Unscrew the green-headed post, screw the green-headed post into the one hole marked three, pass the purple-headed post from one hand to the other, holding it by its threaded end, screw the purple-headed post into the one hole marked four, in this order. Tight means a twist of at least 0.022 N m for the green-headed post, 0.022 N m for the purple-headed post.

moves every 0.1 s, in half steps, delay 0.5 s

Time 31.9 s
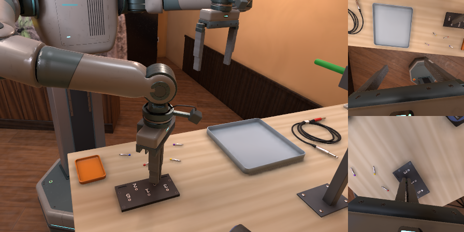C529 R495616375500600500467500406005e411536377 L537564455500600500420500440128e567515533

R496498501500636500500
R496500501500636500500
R498498499500636500500
R498500499500636500500
R498498501498636499500
R496500501498636499500
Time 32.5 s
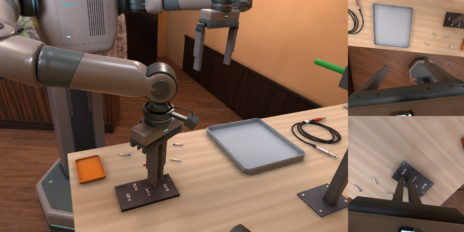C529 R495616375500600500422500437014e411537377 L537564455500600500420500440128e567515533

R498498501498636499500
R498500501501636498500
R498498501501636498500
R496500501500638500500
R498498499500638500500
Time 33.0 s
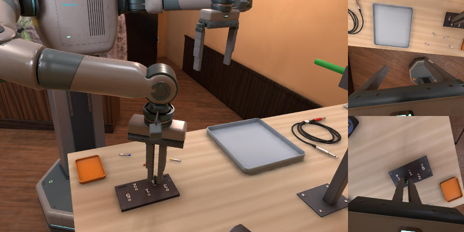C529 R495616375499600500407499537014e411539377 L537564455500600500420500440128e567515533

R498498499500636500500
R498498501498636499500
R496498501498636499500
R498498501500636500500
R498498499500636500500
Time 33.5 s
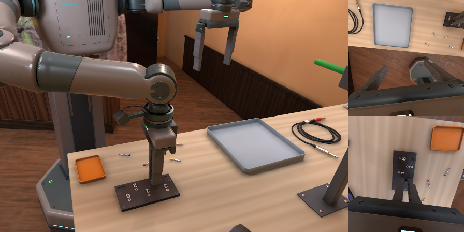C529 R495617375500600500498500600014e410541378 L537564455500600500420500440128e567515533

R498498501500636500500
R498498501500636500500
R498498501500638500500
R498498499500638500500
R498498501500636500500
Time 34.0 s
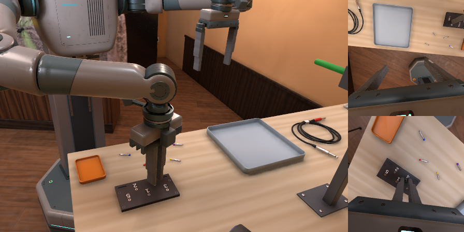C529 R495616375500600500580500560014e410544378 L537564455500600500420500440128e567515533

R496498501500630500500
R498498501500560500500
R498498499500470500486
R498498501500400500500
R498498501498370499500
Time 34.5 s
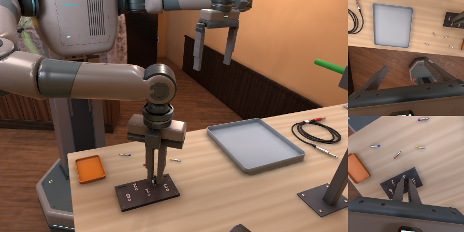C529 R495617375500600501587500450014e410547378 L537564455500600500420500440128e567515533

R498498501498364499500
R498498499500362500500
R498496499500364500500
R498496499500364500500
R498494499501364498500
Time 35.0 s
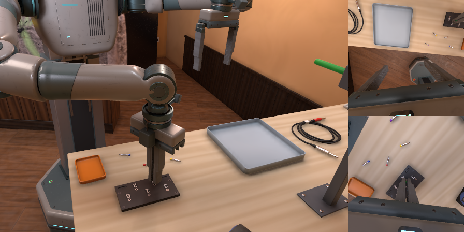C529 R495617375500600501590500456005e410546378 L537564455500600500420500440128e567515533

R498494499501364498500
R498492501501364498500
R498492501499362498500
R498492501500362500500
R498492501500364500500
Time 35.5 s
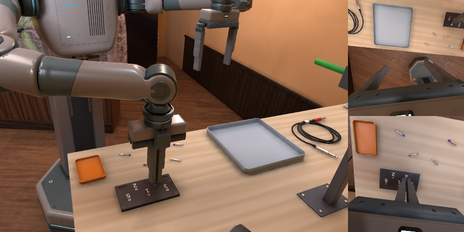C529 R495616375499600500575500566005e410543378 L537564455500600500420500440128e567515533

R498492501500364500500
R498492501501364498500
R498492501500364500500
R498492501500364500500
R498492501500364500500
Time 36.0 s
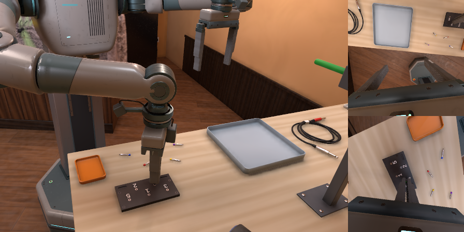C529 R495616375499600500490500599005e410540377 L537564455500600500420500440128e567515533

R498492501502364501500
R498492501502364501500
R498492501500362500500
R498492501500362500500
R498492501500364500500
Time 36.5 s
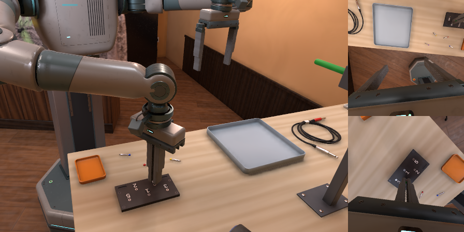C529 R495616375500600499408500540005e410539377 L537564455500600500420500440128e567515533

R498492501500364500500
R498492501500394500500
R498492501500438500500
hold
hold
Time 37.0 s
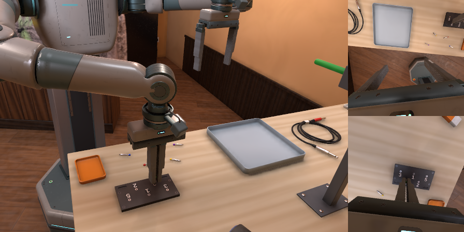C529 R495616375500600500420500439005e410537377 L537564455500600500420500440128e567515533

hold
R498498501
hold
hold
hold
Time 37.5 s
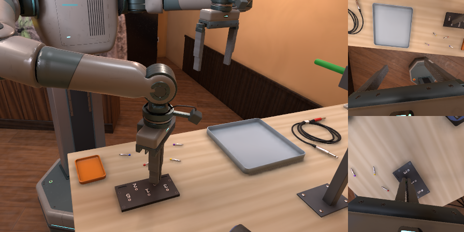C529 R495616375500600500467500406005e411537377 L537564455500600500420500440128e567515533

hold
R498496501500544500510
R498494501500590500509
R498494501500622500500
R496498501500632500500
R496500501500636500500
R496500501500638500500
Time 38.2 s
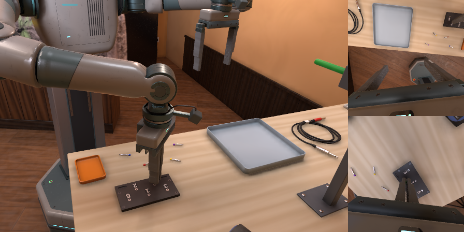C529 R495616375500600500466500406005e411537377 L537564455500600500420500440128e567515533

R498498501500636500500
R498498499498636499500
R498498499498636499500
R498500501500636500500
R498500501501636498500
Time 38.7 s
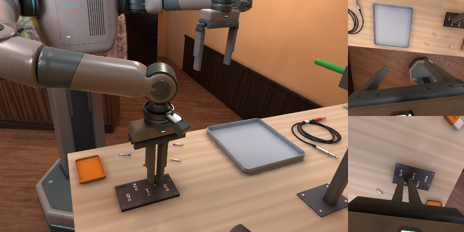C529 R495616375500600500404500473014e411538377 L537564455500600500420500440128e567515533

R498500501501636498500
R496498501500638500500
R496498501500638500500
R498498499500636500500
R498498501498636499500
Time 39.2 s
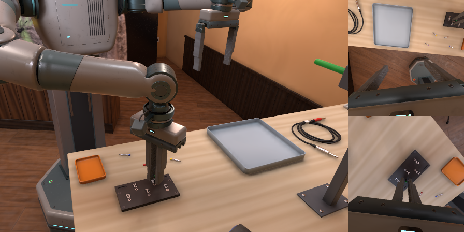C529 R495616375499600500429499570014e411540377 L537564455500600500420500440128e567515533

R498498501500636500500
R498498501500636500500
R496498499500636500500
R498498499500636500500
R498496501500638500500
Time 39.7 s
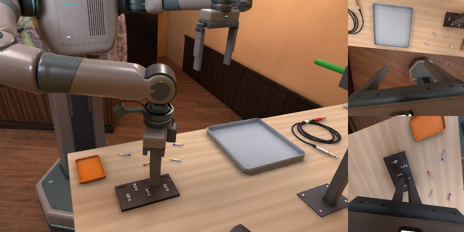C529 R495616375500600500537500593014e410542378 L537564455500600500420500440128e567515533

R498498501500638500500
R498498501500636500500
R498498501500636500500
R498498501499634502500
R498498499499570502500
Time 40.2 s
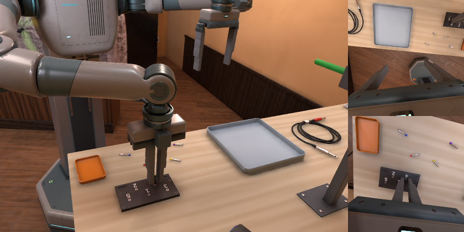C529 R495616375500600501597500524014e410545378 L537564455500600500420500440128e567515533

R498498501500478500486
R496498501500404500500
R496498501500372500500
R498498501500364500500
R498498499500362500500
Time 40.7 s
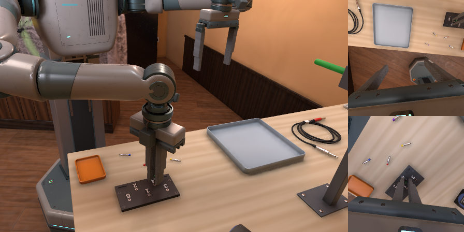C529 R495616375500600500570500429014e410548379 L537564455500600500420500440128e567515533

R498498499500362500500
R498496499501364498500
R498494499501364498500
R498494499501364498500
R498492499500364500500
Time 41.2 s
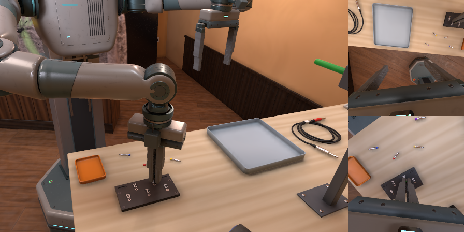C529 R495616375500600500600500506005e410545378 L537564455500600500420500440128e567515533

R498492499498364499500
R498492501499364498500
R498492501501364498500
R498492501500364500500
R499492502500362500500
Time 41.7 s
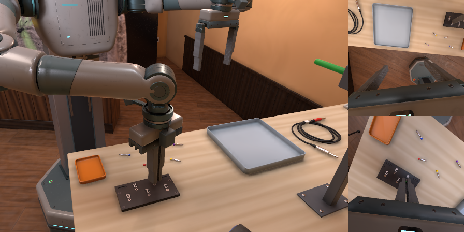C529 R495616375500600501553500585005e410542378 L537564455500600500420500440128e567515533

R499492502500362500500
R499492502500364500500
R498492501500364500500
R498492501500364500500
R498492501500364500500
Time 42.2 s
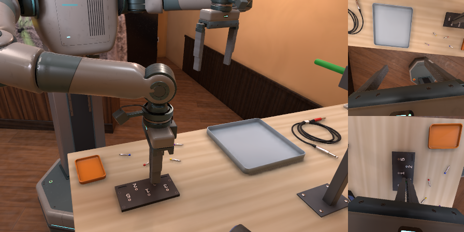C529 R495616375500600500443500582005e410540377 L537564455500600500420500440128e567515533

R498492501500364500500
R498492501500364500500
R498492501500362500500
R498492501500362500500
R498492501500388500500
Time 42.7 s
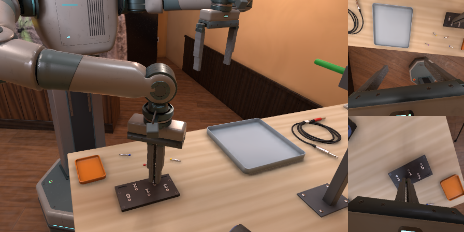C529 R495616375500600500400500501005e410538377 L537564455500600500420500440128e567515533

R498492501500434500500
hold
hold
hold
hold
